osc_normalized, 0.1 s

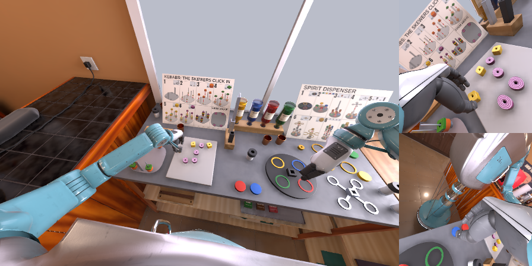R 347 -313 202, 0 0 -100, -59 81 0, 10, tips 15 29 124, 16 65 125, 6 44 74. L 496 178 57, -1 -1 -100, -99 15 0, 39, tips 15 -19 125, 21 -74 126, 5 -74 126. Base. Head 9 49. Camera 111 12 621, 65 10 -75, 15 -99 0

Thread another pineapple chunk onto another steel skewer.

[0.000, 0.000, 0.000, 0.000, 0.000, 0.000, 0.78, 0.000, 0.000, 0.000, 0.000, 0.000, 0.000, 0.000, 0.000, 0.000, 0.000, -0.001, -0.052, -0.002, 0.001, 0.004, 0.38, 0.000, -0.009, -0.003, 0.000, 0.019, -0.003, 0.000, 0.017, -0.003, 0.000, 0.000, 0.000, 0.000, 0.000]
